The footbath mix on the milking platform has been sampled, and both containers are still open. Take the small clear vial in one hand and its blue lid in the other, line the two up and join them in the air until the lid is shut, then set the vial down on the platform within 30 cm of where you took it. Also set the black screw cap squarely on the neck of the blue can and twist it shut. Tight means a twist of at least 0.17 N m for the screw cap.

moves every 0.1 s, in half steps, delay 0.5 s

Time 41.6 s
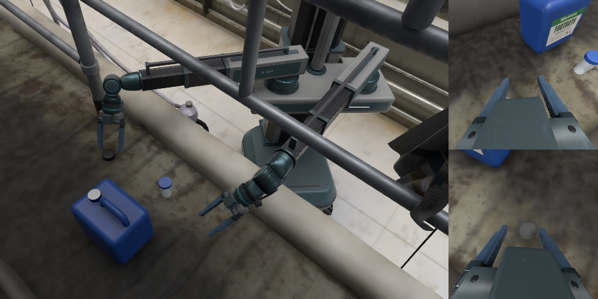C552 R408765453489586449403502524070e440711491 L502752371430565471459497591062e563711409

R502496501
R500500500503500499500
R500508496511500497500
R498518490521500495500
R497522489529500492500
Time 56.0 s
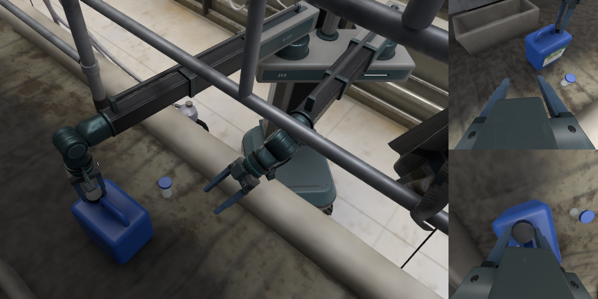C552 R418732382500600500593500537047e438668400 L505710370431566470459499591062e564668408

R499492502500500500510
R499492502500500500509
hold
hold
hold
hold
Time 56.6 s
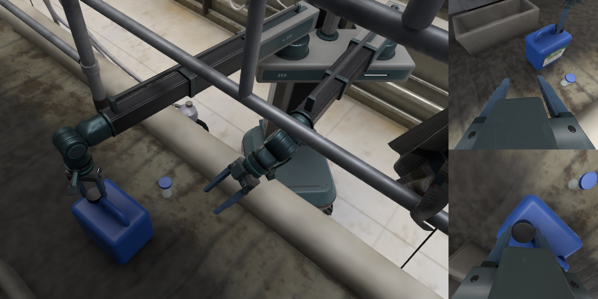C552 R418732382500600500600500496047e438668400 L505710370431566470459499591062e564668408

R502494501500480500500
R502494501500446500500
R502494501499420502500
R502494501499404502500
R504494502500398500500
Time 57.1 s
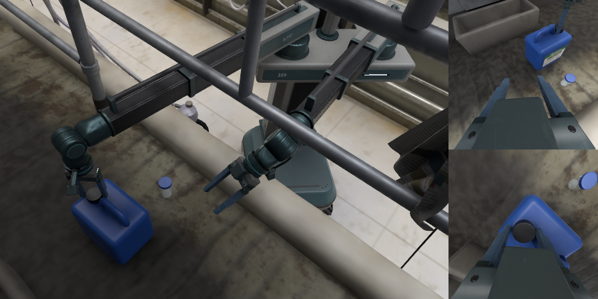C552 R417731382500600500600500495056e437668400 L505710370431566470459499591062e564668408

R503494504500398500500
R501494503497396501500
R501494503497396501500
R502494501500398500500
R502494501500398500500
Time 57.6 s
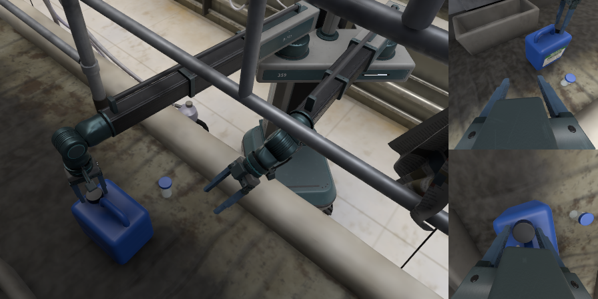C552 R417731382500600500582500557056e437668399 L505710370431566470459499591062e564668408

R502494501499424502500
R501494503499464502500
hold
hold
R501494503500500500487
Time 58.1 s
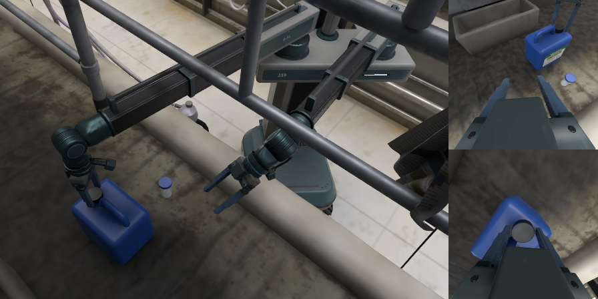C552 R418731382500600500498500600056e437668400 L505710370431566470459499591062e564668408

hold
hold
hold
hold
hold
R503494504500522500494
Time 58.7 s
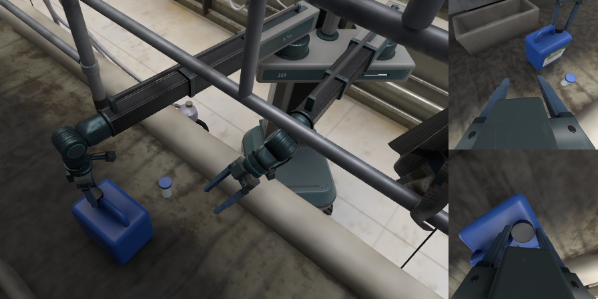C552 R417731382500600500473500596056e437668400 L505710370431566470459499591062e564668408

R503494504500560500500
R503494504501588498500
R503492504501600498500
R503492504501604498500
R501492503501606498500
R501492503501606498500
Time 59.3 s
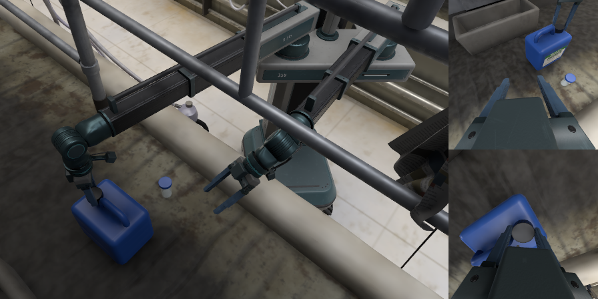C552 R417731382500600499479501598047e437668400 L505710370431566470459499591062e564668408

R501492503501604498500
R502492501501604498500
R500492500500598500500
R499492502500572500500
R500494500501536498500
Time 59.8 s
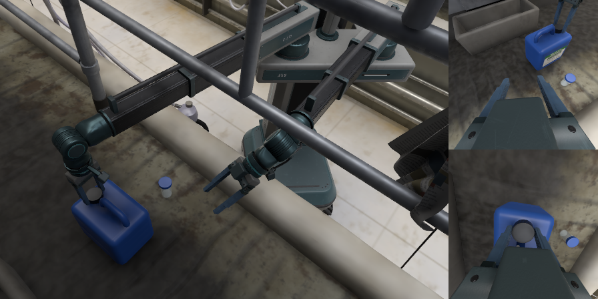C552 R418731382500600499557501582047e437668400 L504710370431566470459499591062e564668408

R500494500500512500500
hold
hold
R500494500499502502513
hold
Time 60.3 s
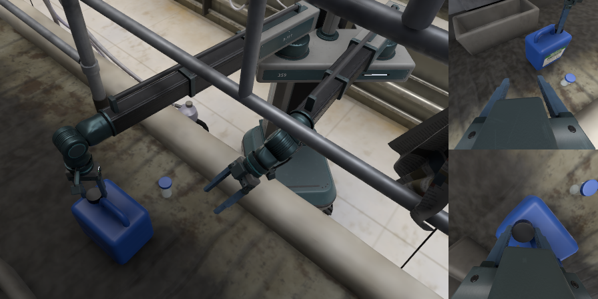C552 R418731383500600500600500501047e437668400 L505710370431566470459499591062e564668408

hold
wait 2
R500494500500502500500
R501492503496502500500
R503492504488500501500
R503490504479500501500
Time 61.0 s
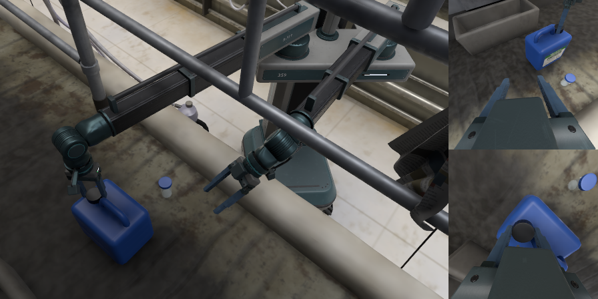C552 R418731382500600500600500497048e437668400 L505710370431566470459499591062e564668408

R504484502468500501500
R503478504459500501500
R502468505456500502500
R502460505453500503500
R503452508453500503500
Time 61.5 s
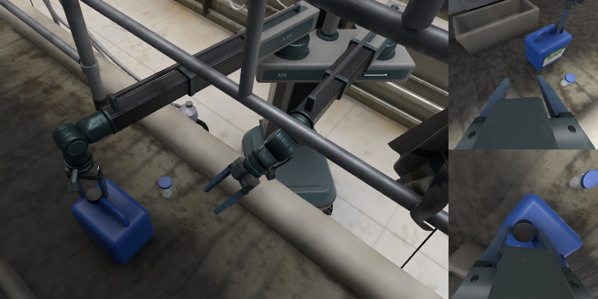C552 R417731382500600494600500496060e437668402 L505710370431566470459499591062e564668408

R502446517454500501500
R502442530459500501500
R501448537466500500500
R503460533477500501500
R502474522487500502500
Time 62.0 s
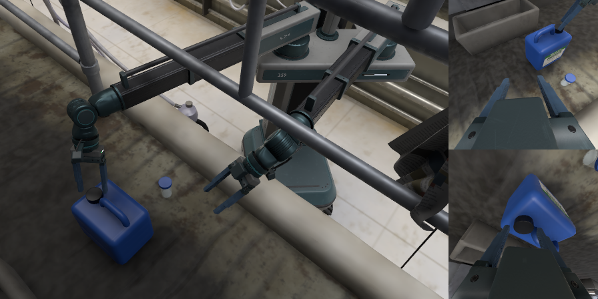C552 R418725383498590456600500496060e440668424 L505710370431566470459499591062e564668408

hold
hold
hold
hold
hold
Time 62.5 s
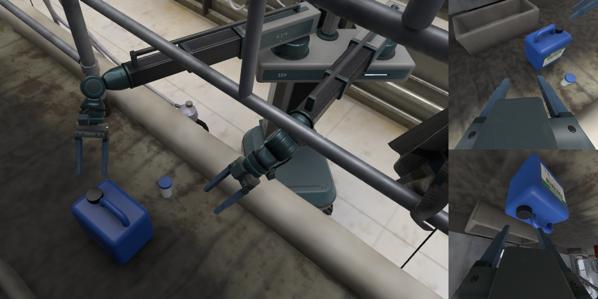C552 R418714391497572430600500496060e442668446 L505710370431566470459499591062e564668407

hold
hold
hold
hold
hold
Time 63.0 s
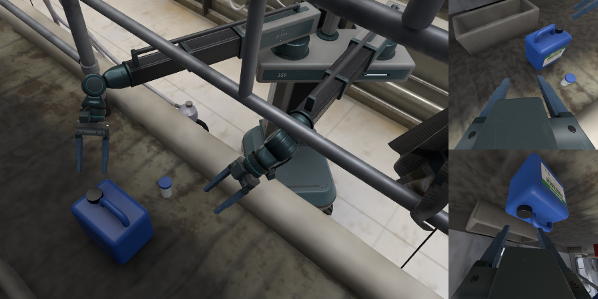C552 R418713391497571430600500496060e442668448 L505710370431566470459499591062e564668407

hold
hold
hold
hold
hold
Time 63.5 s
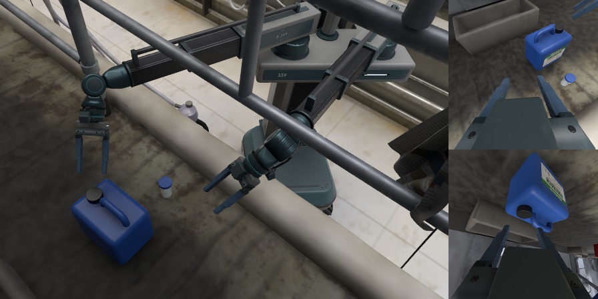C552 R418713391497571430600500496060e442668448 L505710370431566470459499591062e564668407

done
